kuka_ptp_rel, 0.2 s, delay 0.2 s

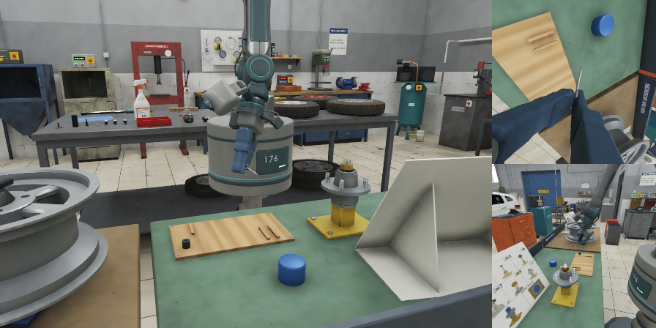R joints 32 28 129 86 -11 22, 431 -310 190, 22 -37 -90, 56 -71 43, 2. Torso joints 262. Base. Camera 1096 -707 418, -82 51 -27, 53 85 0

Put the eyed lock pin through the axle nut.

PTP_REL {A1 3.31, A2 -0.56, A3 1.50, A4 1.24, A5 12.46, A6 6.59}
GRIP(0.3)
